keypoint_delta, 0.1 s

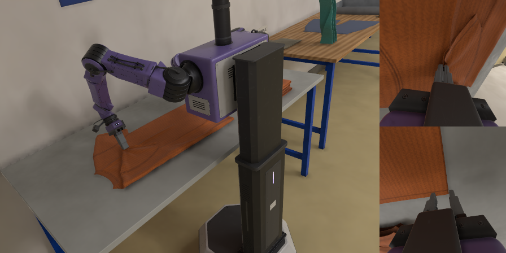R -122 700 1561, 0 100 0, -69 0 72, 32. L -399 726 1137, 34 87 -35, 61 -49 -62, 2. Base. Camera 1557, -6 50 86, 99 13 0

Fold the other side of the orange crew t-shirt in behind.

R500500500 L491509510522477479507498496 B500500500
